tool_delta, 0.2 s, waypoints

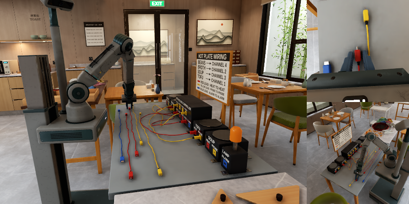R -205 421 1529, -7 87 48, 99 0 15, 24. Base. Camera 441, -1 24 97, 100 3 0

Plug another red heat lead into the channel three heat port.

R500500499501500499476 B500500500
